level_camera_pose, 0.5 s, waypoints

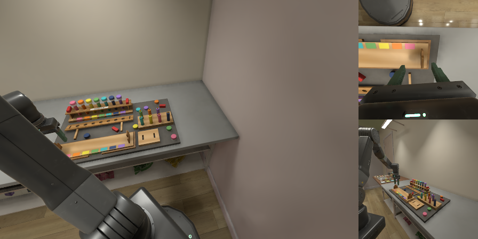R -574 554 402, 0 100 0, -94 0 -33, 68. Base. Camera 654, 0 71 70, 100 0 0
R357639351500600500406500467068 B500500500

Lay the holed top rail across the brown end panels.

R368636369500600500439500421068
